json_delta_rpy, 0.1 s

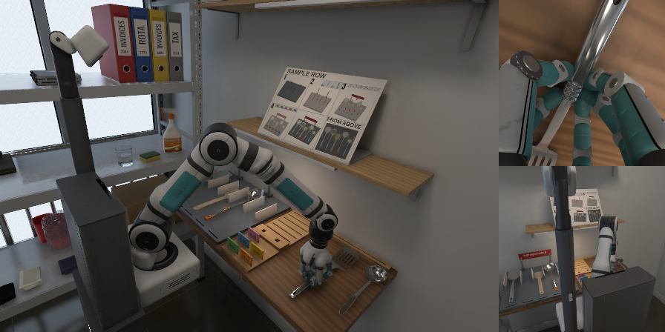R 469 -339 9, -4 0 -100, 55 84 -2, 13, tips 0 -26 146, 11 -1 147, 2 5 145, -7 11 145, -27 -9 146. Base. Camera -200 -707 748, 62 67 -41, 75 -66 6

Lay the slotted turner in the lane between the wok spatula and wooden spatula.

{"arm": {"grip": 0.00, "thumb": {"thumb_x": 0.0, "thumb_y": -4.8, "thumb_z": 3.1}, "index": {"index_x": 5.7, "index_y": -1.4, "index_z": 4.7}, "middle": {"middle_x": 2.9, "middle_y": 4.8, "middle_z": 4.9}, "ring": {"ring_x": -3.7, "ring_y": 5.5, "ring_z": 4.6}, "little": {"little_x": -6.2, "little_y": -1.6, "little_z": 3.4}}}
